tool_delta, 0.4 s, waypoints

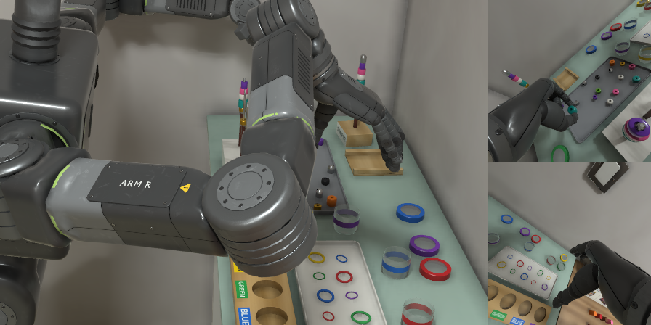R 164 529 987, 0 100 0, 100 0 7, 96, tips 15 -12 123, 21 106 124, 4 106 125, -13 107 122, -28 104 102. L 118 719 1534, -3 99 -16, -97 1 23, 6, tips 15 -31 124, 16 -60 125, 6 -44 70, -10 -41 62, -22 -40 56. Base. Camera 1584, 2 48 88, 100 -4 0

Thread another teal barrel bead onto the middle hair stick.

R500500500 L572530436498501511494t501497499i501504499m500500501r500500500l500500500 B500500500
